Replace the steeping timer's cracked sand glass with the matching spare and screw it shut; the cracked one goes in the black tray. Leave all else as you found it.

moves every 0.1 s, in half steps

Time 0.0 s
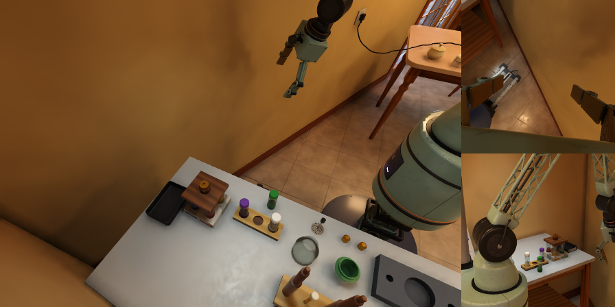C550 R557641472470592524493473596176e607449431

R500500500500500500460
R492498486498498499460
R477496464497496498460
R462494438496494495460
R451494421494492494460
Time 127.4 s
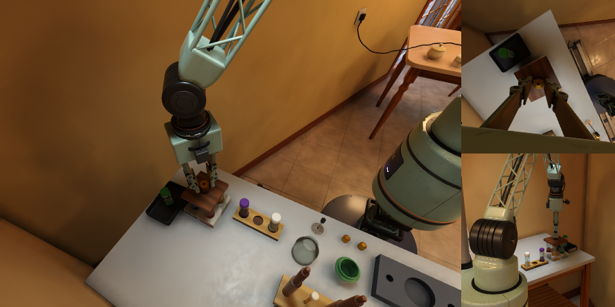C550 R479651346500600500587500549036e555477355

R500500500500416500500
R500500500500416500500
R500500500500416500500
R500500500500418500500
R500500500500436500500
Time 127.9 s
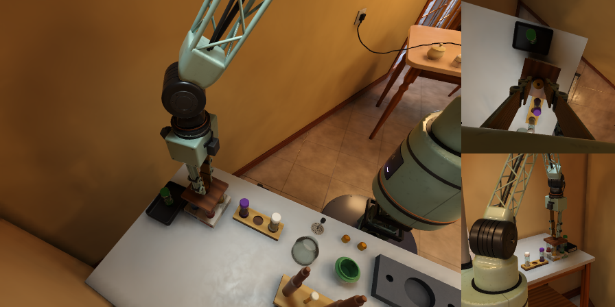C550 R479651346500600500529500596036e555477355

R500500500500466500500
hold
hold
R500500500500502500488
hold
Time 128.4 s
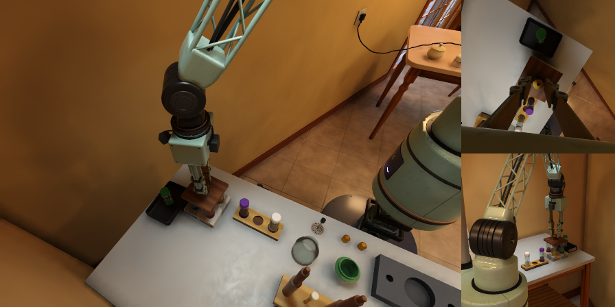C550 R478651346500600500515500599035e555477355

hold
hold
R501500498500508500500
R501502498500524500495
R501504498500546500500
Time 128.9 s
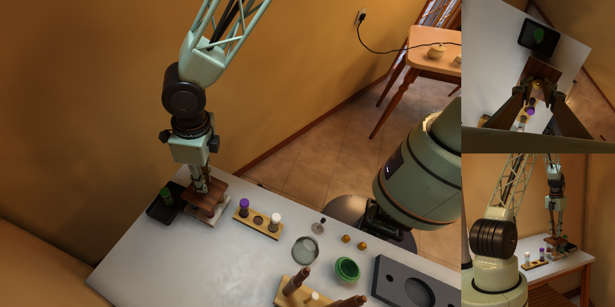C550 R478651346500600500519500598028e555477355

R501504498500566500500
R501504498500580500500
R501504498500584500500
R501504498498584499500
R499502497498584499500
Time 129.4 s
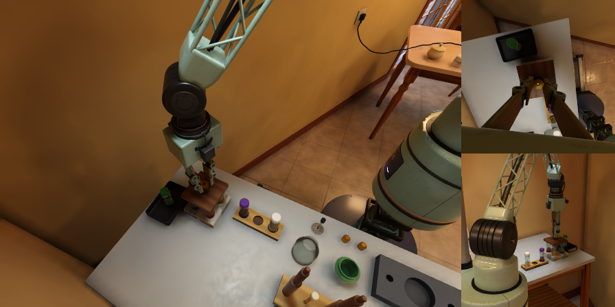C550 R479651346500600501574500568028e555477355

R499502497500584500500
R499502497500584500500
R499502497499584502500
R499502497499584502500
R499502497499584502500
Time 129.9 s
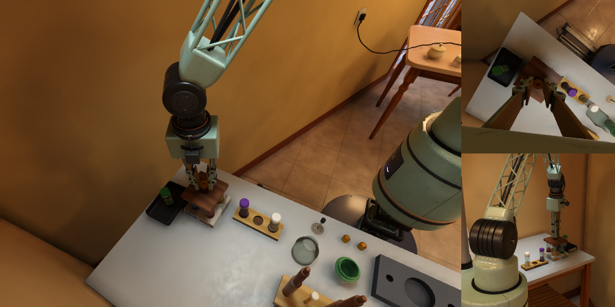C550 R479651346500600500600500499028e555477355

R498502496498584499500
R498502496498584499500
R498502496500586500500
R497502498499584502500
R497502498499584502500
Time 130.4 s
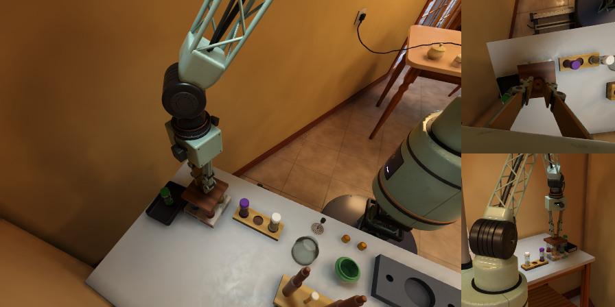C550 R479651346500600501566500425028e555477355

R497502498499584502500
R497502498499584502500
R497502498499584502500
R497502498499584502500
R497502498500584500500
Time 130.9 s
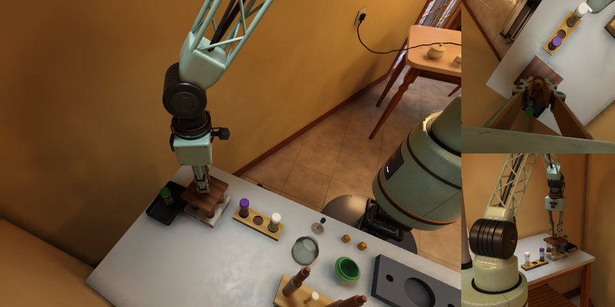C550 R479651346500600500504500400028e555477355

R497502498499584502500
R498502499499584502500
R497502501499584502500
R497502501498584499500
R497500501498584499500
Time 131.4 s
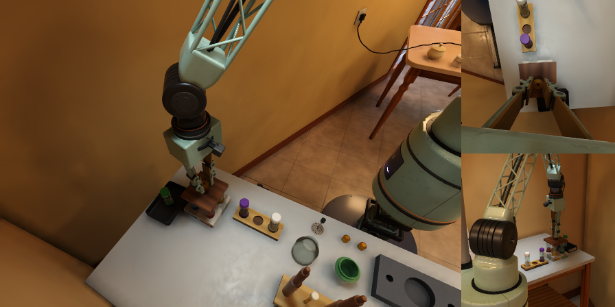C550 R479652346501600500429500429028e554477355

R498500499499584502500
R498500499502584501500
R498500499502584501500
R497500501500584500500
R497500501499584502500
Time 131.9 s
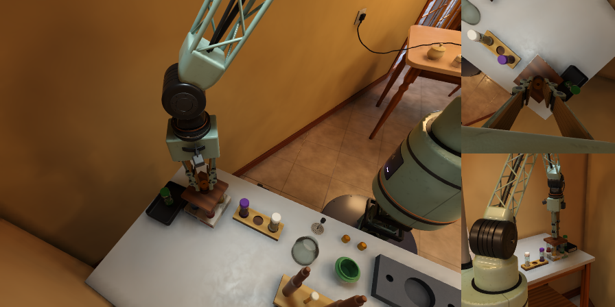C550 R479652346500600501401500490028e554477355

R497500501499584502500
R498500499499582502500
R498500499500584500500
R500500500500584500500
R499500502500584500500
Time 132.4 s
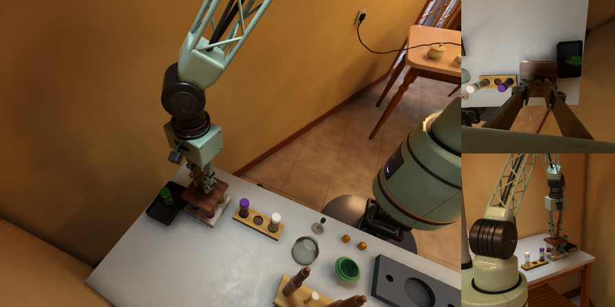C550 R479652346501600500426500567029e554477355

R502500501500580500500
R500500500500564500500
R500500500500546500500
R500500500500524500500
hold
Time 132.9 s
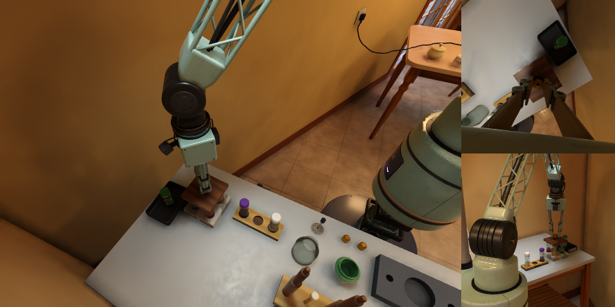C550 R479652346500600500466500594029e555477356

R500500500500502500500
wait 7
R500498500
hold
hold
hold
R500496500
hold
hold
R500496500500500500517
hold
hold
hold
hold
hold
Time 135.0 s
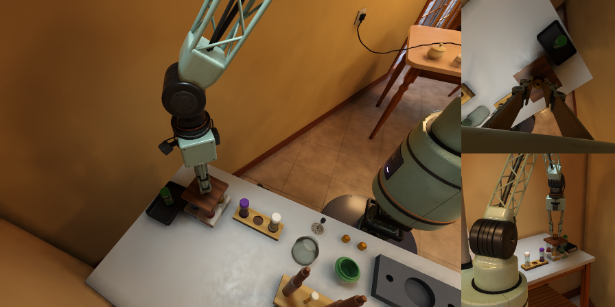C550 R479652346500600500468500595029e555477356

hold
R500498500
hold
hold
R502488501500500500534
